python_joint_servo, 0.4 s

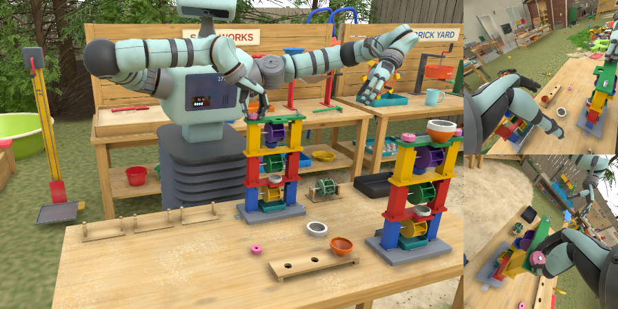R joints 108 52 -70 120 114 -65 37, 377 38 329, 0 0 -100, 23 97 -1, 19, tips 6 23 104, 19 54 106, 3 55 105. L joints 68 98 -42 92 163 -85 16, 475 334 381, -27 -42 -87, -84 54 0, 81, tips 13 10 103, 18 -89 104, 3 -90 105. Torso joints 199. Base. Camera 1275 -373 594, -87 34 -37, 36 93 1
right.servo_j([1.885, 0.901, -1.218, 2.102, 1.994, -1.134, 0.652])
right.gripper.move(0.019)
right.move_thumb(0.006, 0.023, 0.104)
right.move_index(0.019, 0.054, 0.106)
right.move_middle(0.003, 0.055, 0.105)
left.servo_j([1.183, 1.703, -0.737, 1.613, 2.838, -1.487, 0.284])
left.gripper.move(0.081)
left.move_thumb(0.013, 0.010, 0.103)
left.move_index(0.018, -0.089, 0.104)
left.move_middle(0.003, -0.090, 0.105)
torso.move(0.199)
base.move(0.000, 0.000, 0.000)

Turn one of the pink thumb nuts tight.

right.servo_j([1.967, 0.917, -1.287, 2.165, 1.853, -1.134, 0.980])
right.gripper.move(0.004)
right.move_thumb(0.020, 0.062, 0.083)
right.move_index(0.017, 0.026, 0.092)
right.move_middle(0.004, 0.041, 0.099)
left.servo_j([1.185, 1.700, -0.738, 1.613, 2.834, -1.487, 0.288])
